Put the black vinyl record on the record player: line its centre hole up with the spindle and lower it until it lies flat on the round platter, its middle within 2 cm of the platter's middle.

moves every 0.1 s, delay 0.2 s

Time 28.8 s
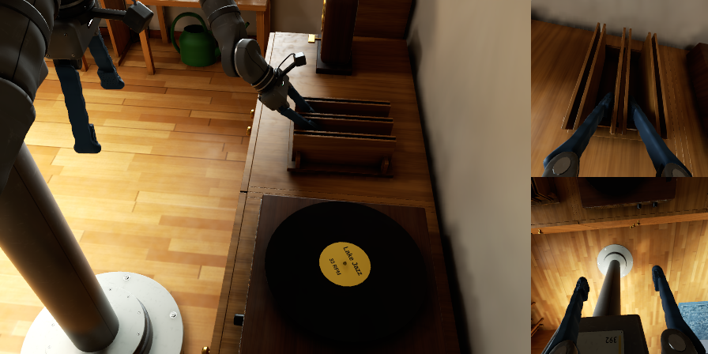C548 R440612381500600500498500400124e437569300 L531696471570571493490499400020e447602532

hold
hold
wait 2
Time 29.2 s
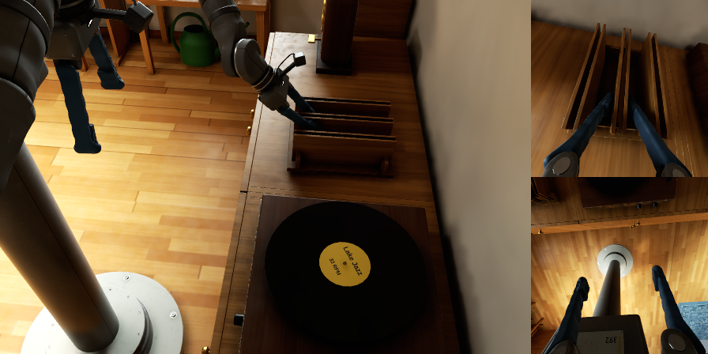C548 R440612381500600500498500400124e437569300 L531696471570571493490500401021e446602532

hold
L497497501
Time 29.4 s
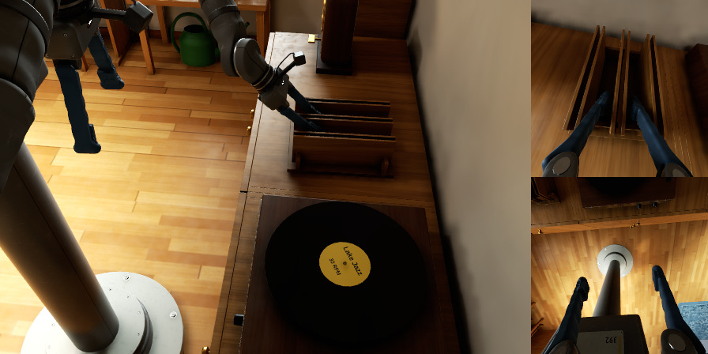C548 R440612381500600500498500400124e437569300 L531695471571570493489500401045e446602532

L491485501
L483470502
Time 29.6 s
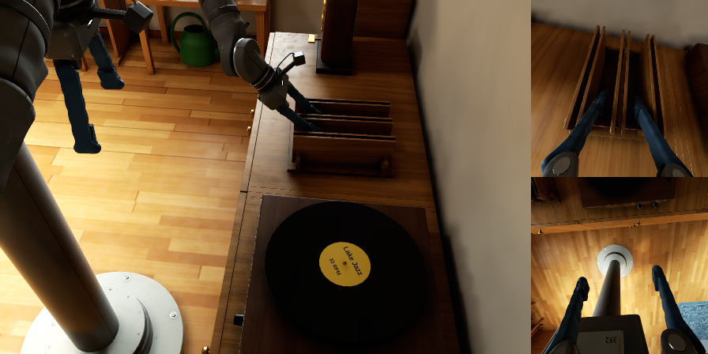C548 R440612381500600500498500400124e437569300 L531695471571570493489500401046e446602532

L474456503
L467448504500500501525
